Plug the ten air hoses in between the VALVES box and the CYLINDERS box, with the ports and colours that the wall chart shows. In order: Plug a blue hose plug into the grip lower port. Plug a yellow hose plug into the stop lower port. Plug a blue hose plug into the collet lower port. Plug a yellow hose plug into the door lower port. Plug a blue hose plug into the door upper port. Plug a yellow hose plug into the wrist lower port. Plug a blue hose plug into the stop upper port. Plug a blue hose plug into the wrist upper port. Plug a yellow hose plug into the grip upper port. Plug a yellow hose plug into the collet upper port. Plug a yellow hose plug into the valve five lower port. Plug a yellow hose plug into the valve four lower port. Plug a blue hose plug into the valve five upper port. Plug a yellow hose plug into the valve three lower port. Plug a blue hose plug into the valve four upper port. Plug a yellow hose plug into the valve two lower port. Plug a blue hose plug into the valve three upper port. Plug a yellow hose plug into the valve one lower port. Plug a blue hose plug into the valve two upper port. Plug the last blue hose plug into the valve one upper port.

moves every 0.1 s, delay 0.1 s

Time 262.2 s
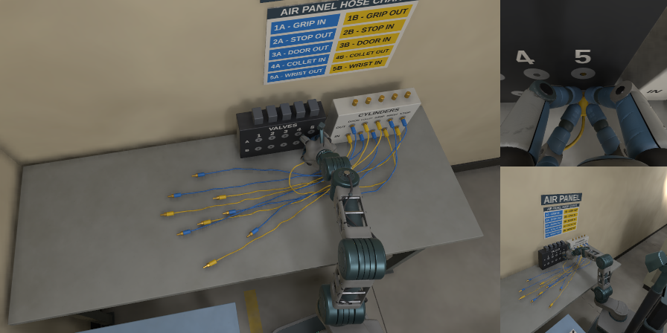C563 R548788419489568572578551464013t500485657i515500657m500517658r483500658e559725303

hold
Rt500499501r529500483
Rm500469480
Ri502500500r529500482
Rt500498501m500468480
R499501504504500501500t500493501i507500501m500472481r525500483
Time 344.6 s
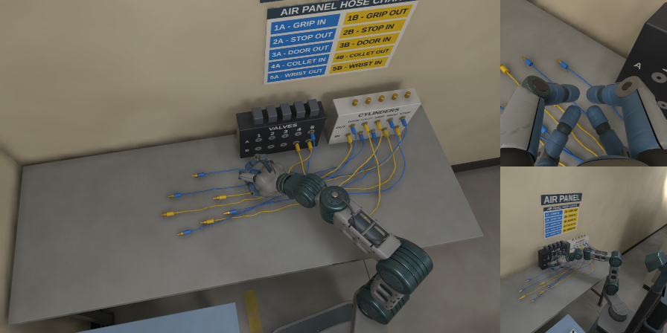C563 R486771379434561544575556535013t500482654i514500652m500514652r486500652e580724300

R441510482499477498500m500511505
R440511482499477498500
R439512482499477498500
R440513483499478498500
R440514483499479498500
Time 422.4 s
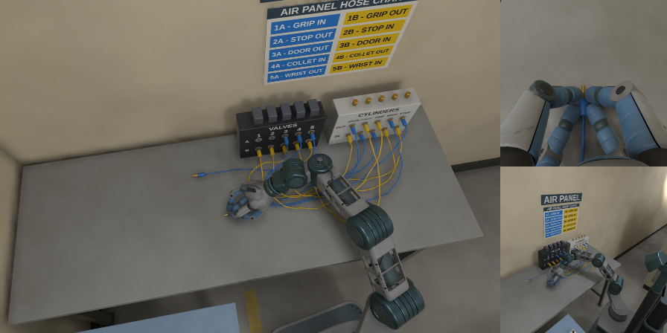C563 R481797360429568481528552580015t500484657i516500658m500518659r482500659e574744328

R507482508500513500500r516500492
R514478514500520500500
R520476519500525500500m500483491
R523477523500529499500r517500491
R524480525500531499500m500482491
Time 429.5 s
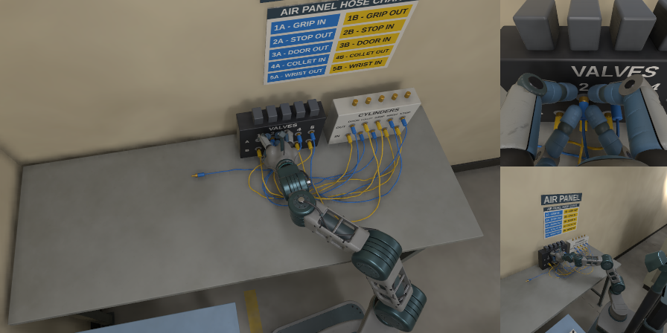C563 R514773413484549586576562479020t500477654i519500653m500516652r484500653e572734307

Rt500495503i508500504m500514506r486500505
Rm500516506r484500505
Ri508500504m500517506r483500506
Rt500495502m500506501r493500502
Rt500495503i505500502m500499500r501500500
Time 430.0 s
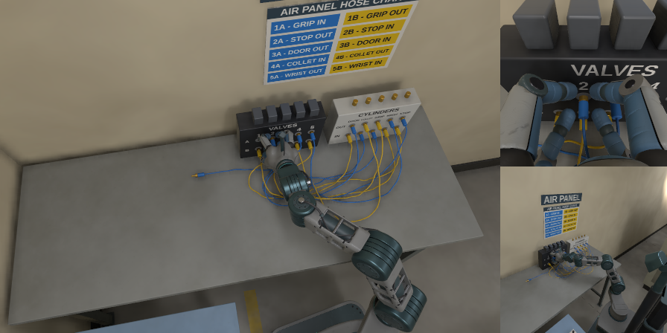C563 R514773412484549586576562479036t500475656i524500656m500531658r468500659e572734307

Rt500495503i506500502r504500499
R500499502t500494503m500497499
R500496499i506500502
R501491494t500493503
R503481485496500500500t500494502i505500502
R502474478492500499500t500499500i500500501
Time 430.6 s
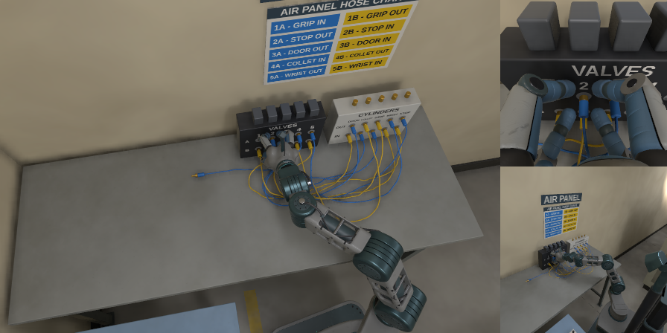C563 R515771410484549586576561479039t500470659i530500658m500527657r472500658e574732305

R488476477493500499500t500503498i498500499
R470487481i497500499
R455499487498493499500
R448507491498484499500
R450512495498478499500t500501500
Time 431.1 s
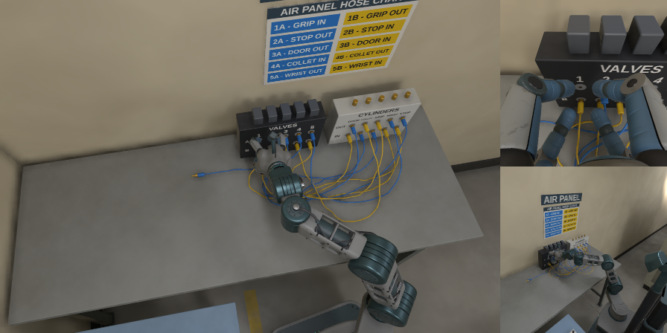C563 R501764401479557580579558479036t500472658i528500658m500527657r472500658e566732305

R453514496497474499500
R471509498498481499500
R490503499e502493502
Re502487496
R499500499500499501500e500488496
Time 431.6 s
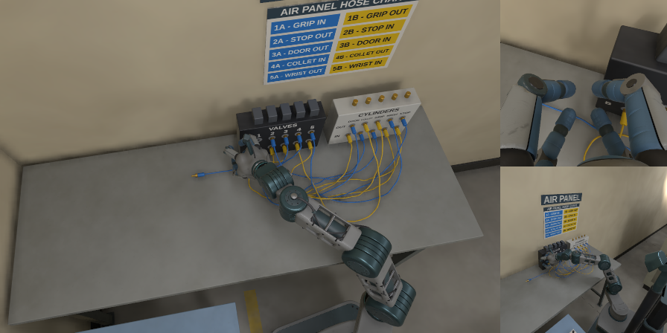C563 R485768399459560569583556500036t500473658i528500658m500527657r472500658e566731308

Re498490496
Re497491495
Re495493494
Re494494493
Re493494492
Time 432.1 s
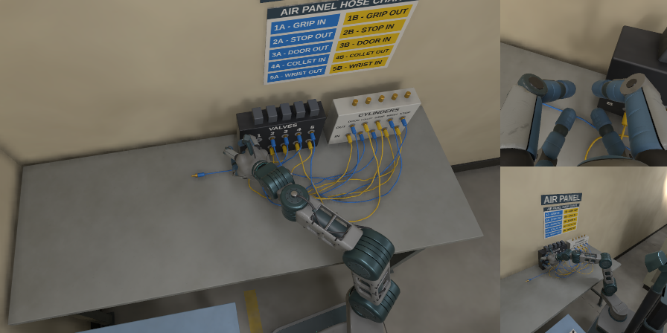C563 R485768399458559569582557501035t500473658i528500658m500527657r472500658e564726305

Re492495492
Re491496491
Re490497490
Re489497490
Re488498490
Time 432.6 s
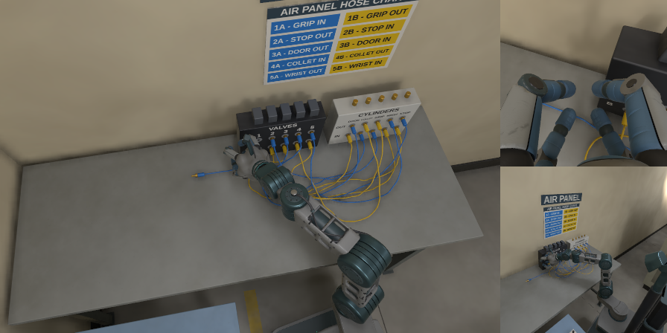C563 R485768399458559569582557501035t500473658i528500658m500527657r472500658e559724300

Re488498490
Re487499490
Re486499490
Re485500490
Re485500490
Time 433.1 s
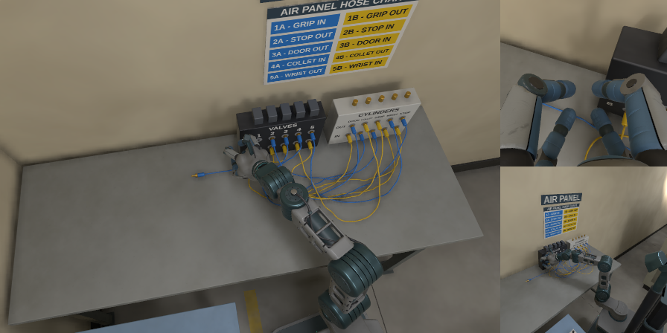C563 R485768399458559569582557501035t500473658i528500658m500527657r472500658e552723295

Re485500491
Re485500491
Re485501492
Re485502492
Re485502493
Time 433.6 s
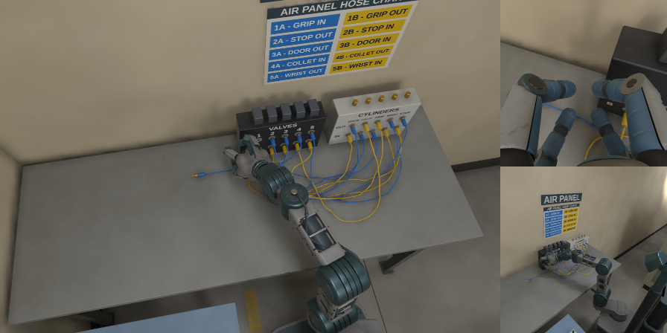C563 R485768399458559569582557501035t500473658i528500658m500527657r472500658e544724290

Re486502494
Re487502495
Re487503495
Re488504495
R493503500500495499500t500502499i496500499m500497499r504500499
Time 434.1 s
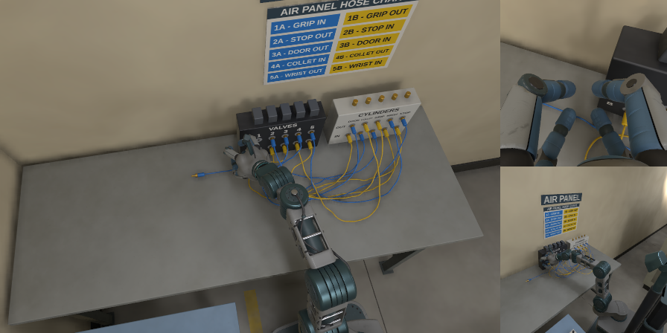C563 R485768399458559569582557501035t500473658i528500658m500527657r472500658e537725287

R478508500499484498500t500508497i488500495m500489496r513500495
R466514500497475498500t500504499i495500498m500495499r506500498
R461516500497471498500t500509496i487500494m500487494r513500494
R460517500498470498500t500496502i505500503m500505503r494500503e499522554
R460519501498470498500t500496502i506500503m500506503r494500503
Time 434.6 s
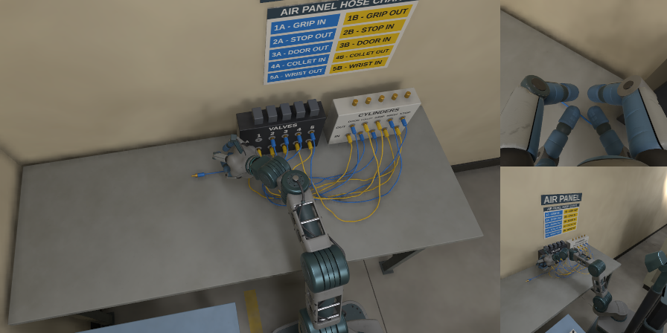C563 R470774398439563548579554529018t500480655i518500654m500518654r483500654e537732306

R462521500498472498500
R467522501499475498500
R473522500499478498500
R482522500500484499500r499500500
R493517500500490500500e508533530
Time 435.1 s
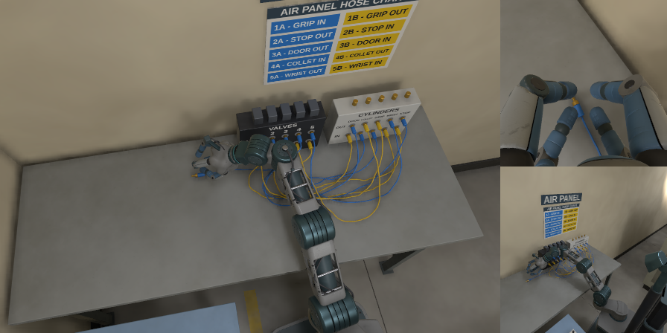C563 R452785398429568516562551559031t500475657i525500657m500525658r475500657e537753336

R496507497e508516516
Re505506505
hold
hold
hold
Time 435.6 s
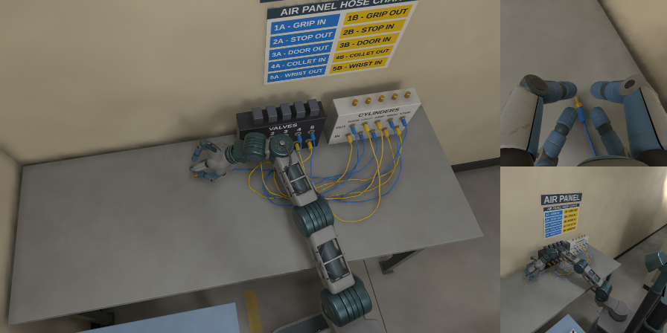C563 R451788397428568512559551563031t500475657i525500657m500525658r475500657e538757340

hold
R501508500499499500500
R501517500499498500500
R500521500499498500500
R499519499
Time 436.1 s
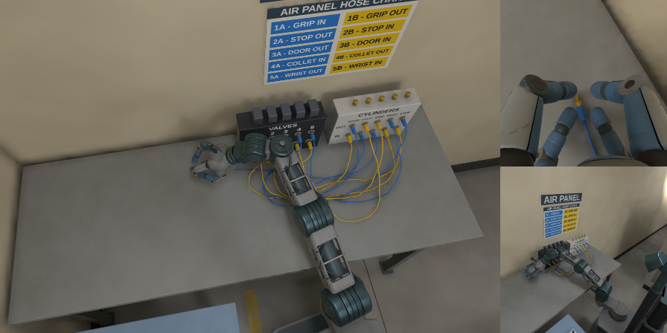C563 R451793398427568510557552563031t500475657i525500657m500525658r475500657e539756340

R500515499
R501511500t500505500i495500500m500495500r505500500
R501507500
R500504500t500505500i495500500m500494500r505500500
R500503500t500505500i495500500m500494500r505500500
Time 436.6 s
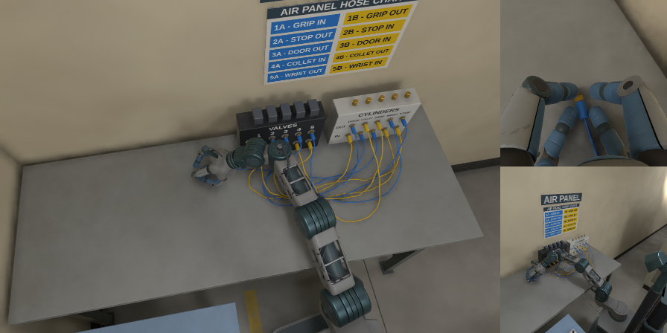C563 R451800397427568509557552564024t500479657i522500657m500522658r478500657e539753338

R500503500t500505500i495500500m500494500r499500500
R500503500t500505500i495500500m500494499r499500500
Rt500505500i495500500m500493499
Rt500505500i495500500m500493499
Rt500505500i495500500m500493499
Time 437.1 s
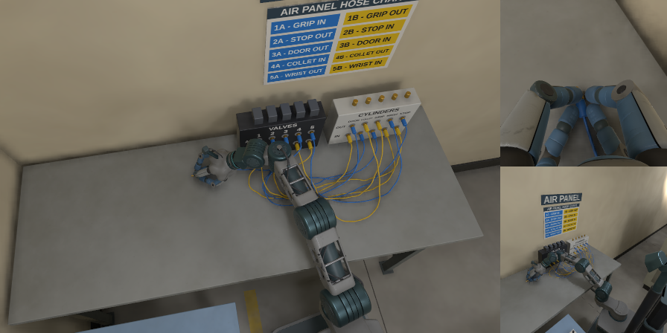C563 R451800397427568510557552564012t500486658i515500657m500517659r479500657e539753338

Rt500505500i495500500m500492499
Rt500496500i502500500m500499498r507500500
Rr508500500
Ri503500499m500500497r509500499
Rr509500498
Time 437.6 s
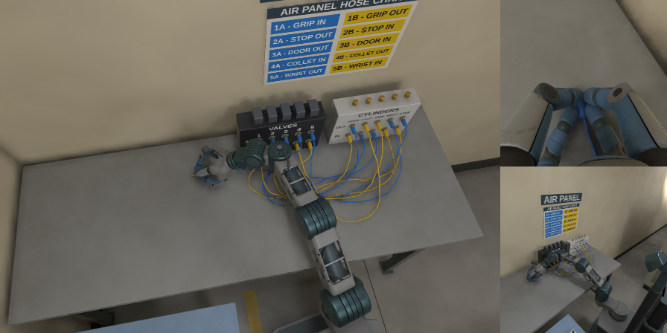C563 R451800397427568510557552564013t500485658i514500658m500517659r480500659e539753338

Rr509500498
Rm500496497r509500497
Rm500495497
Rm500494497r509500496
Rm500493498
